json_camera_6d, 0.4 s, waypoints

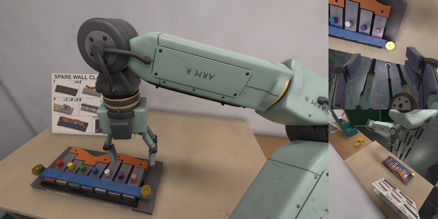R -77 112 335, 0 84 54, 100 -2 4, 80. Base. Camera 482, 0 -84 -54
{"arm": {"position": [-0.077, 0.112, 0.335], "rotation": [-0.050, -0.541, 0.839, 0.999, -0.024, 0.045], "gripper": 0.080}, "base": [0.000, 0.000, 0.000]}

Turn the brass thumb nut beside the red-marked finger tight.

{"done": true}
